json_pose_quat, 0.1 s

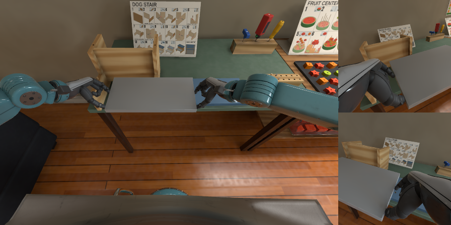R 475 -103 958, 0 54 -84, 100 -1 -1, 37, tips 9 13 124, 12 86 125, 6 43 72. L 469 249 960, 1 -54 -84, -100 -4 1, 36, tips 10 -13 124, 12 -85 125, 6 -44 72. Base. Camera 132 -1 1369, 56 1 -83, 2 -100 0
{"right": {"position": [0.475, -0.103, 0.958], "rotation": [0.202, -0.683, -0.674, -0.198], "gripper": 0.037, "thumb": [0.009, 0.013, 0.124], "index": [0.012, 0.086, 0.125], "middle": [0.006, 0.043, 0.072]}, "left": {"position": [0.469, 0.249, 0.960], "rotation": [0.197, 0.691, -0.666, 0.200], "gripper": 0.036, "thumb": [0.010, -0.013, 0.124], "index": [0.012, -0.085, 0.125], "middle": [0.006, -0.044, 0.072]}, "base": [0.000, 0.000, 0.000]}

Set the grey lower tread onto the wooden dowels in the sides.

{"right": {"position": [0.471, -0.087, 0.961], "rotation": [0.214, -0.666, -0.685, -0.204], "thumb": [0.015, 0.011, 0.125], "index": [0.015, 0.082, 0.126]}, "left": {"position": [0.467, 0.237, 0.962], "rotation": [0.208, 0.676, -0.675, 0.209], "gripper": 0.037, "thumb": [0.015, -0.011, 0.124], "index": [0.015, -0.082, 0.125], "middle": [0.006, -0.044, 0.071]}, "base": [0.011, 0.025, -0.003]}
